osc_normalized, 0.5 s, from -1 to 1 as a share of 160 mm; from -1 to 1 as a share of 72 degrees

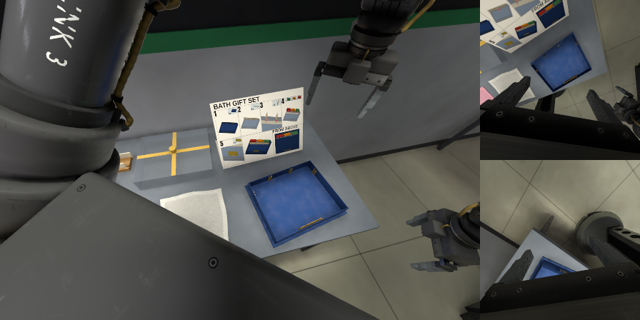R 399 -376 166, 0 1 -100, -100 0 0, 110. L 524 -33 430, 0 0 -100, 0 -100 0, 110. Base. Head 25 54. Camera 114 29 683, 53 25 -81, 42 -91 0

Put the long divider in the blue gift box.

[0.001, 0.000, 0.003, 0.000, 0.000, 0.000, -1.00, 0.002, -0.004, 0.000, 0.000, 0.000, 0.000, -1.00, 0.005, 0.000, 0.104, 0.000, 0.000]
